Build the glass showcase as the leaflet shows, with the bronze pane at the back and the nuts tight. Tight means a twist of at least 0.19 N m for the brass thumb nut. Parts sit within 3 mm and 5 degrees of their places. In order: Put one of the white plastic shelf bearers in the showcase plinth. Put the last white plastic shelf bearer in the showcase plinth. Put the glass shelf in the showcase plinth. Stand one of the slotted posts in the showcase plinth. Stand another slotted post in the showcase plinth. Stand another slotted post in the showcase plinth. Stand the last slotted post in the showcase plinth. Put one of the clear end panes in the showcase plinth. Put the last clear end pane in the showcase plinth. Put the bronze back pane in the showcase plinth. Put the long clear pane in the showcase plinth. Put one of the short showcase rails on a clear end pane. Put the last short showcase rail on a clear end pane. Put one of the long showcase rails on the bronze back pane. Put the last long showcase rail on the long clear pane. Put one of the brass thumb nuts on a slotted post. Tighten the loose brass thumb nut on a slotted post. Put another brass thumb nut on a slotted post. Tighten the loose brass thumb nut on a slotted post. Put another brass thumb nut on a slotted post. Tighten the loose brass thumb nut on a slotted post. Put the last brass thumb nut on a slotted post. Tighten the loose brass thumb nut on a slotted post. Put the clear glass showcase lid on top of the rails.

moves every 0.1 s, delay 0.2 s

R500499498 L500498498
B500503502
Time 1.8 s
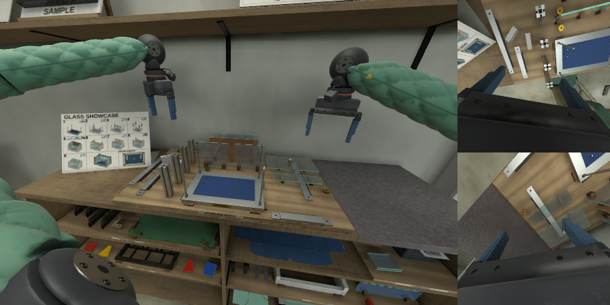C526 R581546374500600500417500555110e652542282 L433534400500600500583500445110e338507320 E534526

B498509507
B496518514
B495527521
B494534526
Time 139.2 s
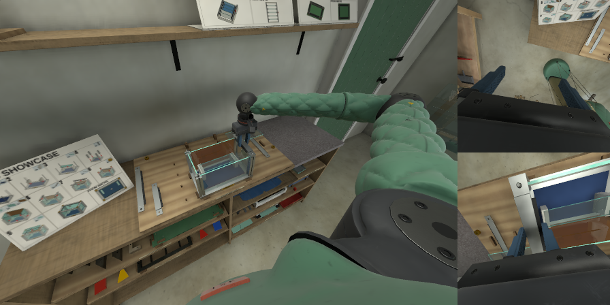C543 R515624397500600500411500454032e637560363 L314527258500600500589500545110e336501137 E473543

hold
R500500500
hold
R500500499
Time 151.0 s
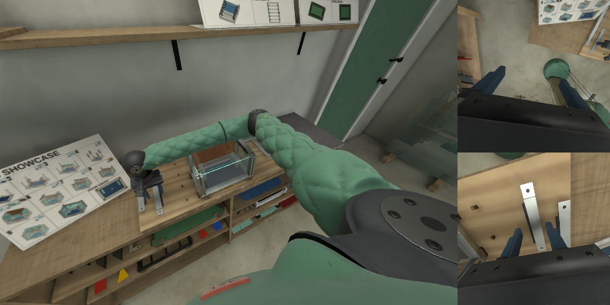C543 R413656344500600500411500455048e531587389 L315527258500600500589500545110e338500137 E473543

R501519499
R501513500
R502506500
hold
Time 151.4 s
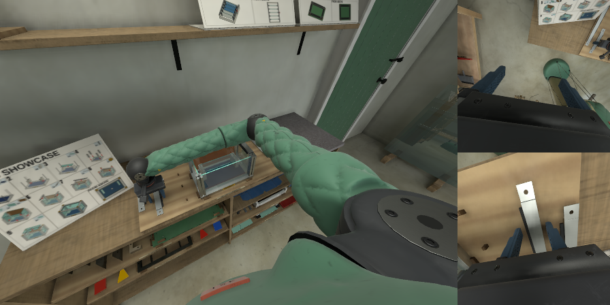C543 R413665343500600500411500455048e531592387 L315527258500600500589500545110e338500137 E473543

hold
hold
R501498499500500500460
R500498499500500499460
R500498500500500499460
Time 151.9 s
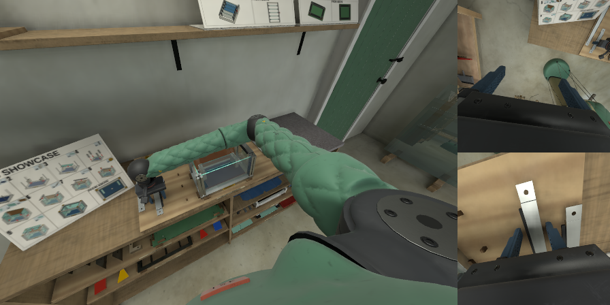C543 R413666344500600500411500455048e531593387 L315527258500600500589500545110e338500137 E473543

R501499500500500500460
hold
hold
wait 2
R502491499
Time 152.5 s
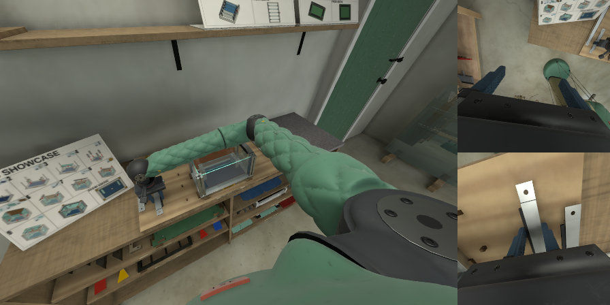C543 R413666344500600500411500455032e530592387 L315527258500600500589500545110e338500137 E473543

R504481500
R511468504
R520458509
R531454514
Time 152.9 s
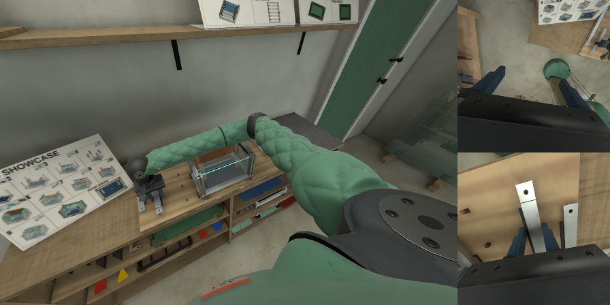C543 R414661344500600500411500455032e531591388 L315527258500600500589500545110e338500137 E473543

R538458516
R540459517
R541458518
R541459518
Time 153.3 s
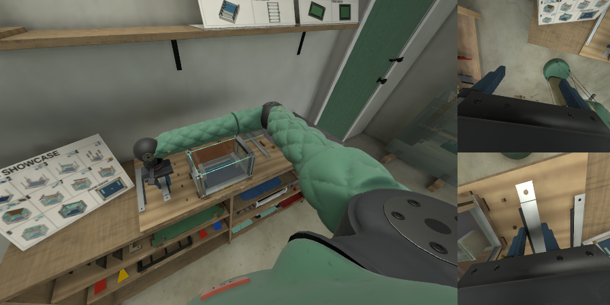C543 R428643350500600500411500454032e544580392 L315527258500600500589500545110e338500137 E473543

R541458518
R541459518
R540461518
R536474516
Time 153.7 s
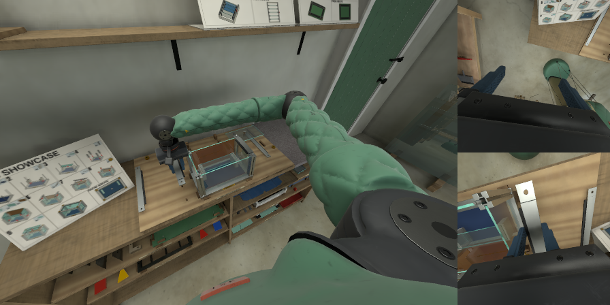C543 R445625358500600500411500454032e564570393 L315527258500600500589500545110e337501136 E473543

R529489512
R517504507
R506512502
R501509500
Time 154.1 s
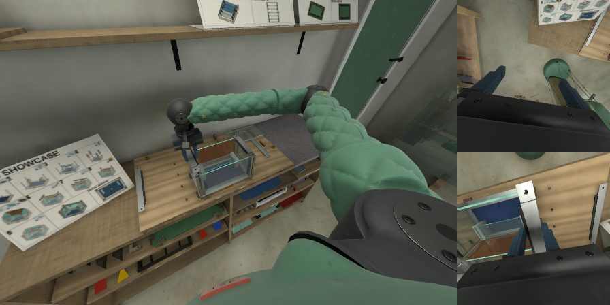C543 R458616364500600500411500455032e580564391 L314527258500600500589500545110e336501137 E473543

hold
hold
hold
hold
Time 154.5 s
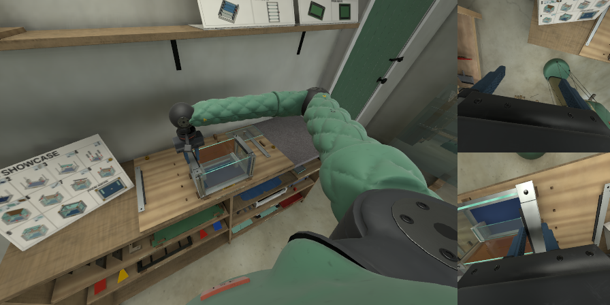C543 R458620364501600500411500455032e582565390 L314527258500600500589500545110e337501136 E473543

R502499500
hold
R502499500
hold
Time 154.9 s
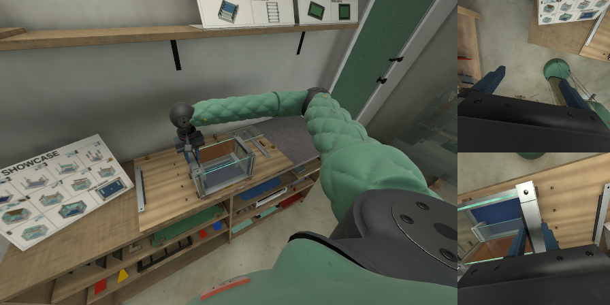C543 R459620365500600500411500455032e582565391 L314527258500600500589500545110e337501137 E473543

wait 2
R501499499
R501501499
R501502499
R501501499
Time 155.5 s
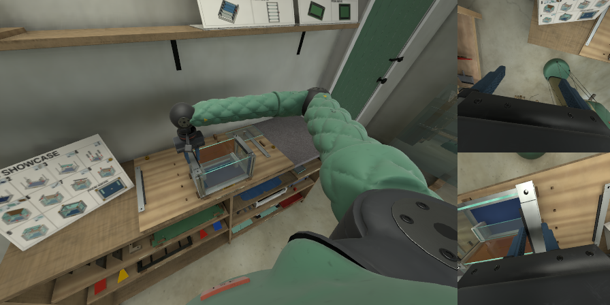C543 R459620365500600500411500455032e582565391 L314527258500600500589500545110e337501137 E473543

R501500499
R502500499
hold
hold
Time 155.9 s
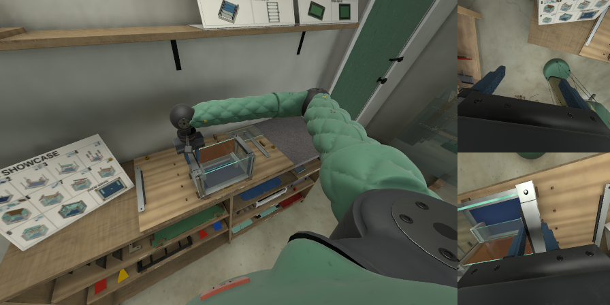C543 R459621364501600500411500455032e582566390 L314527258500600500589500545110e337501137 E473543

R502499500
Re497498501
R501500500
R501502499
R501504499
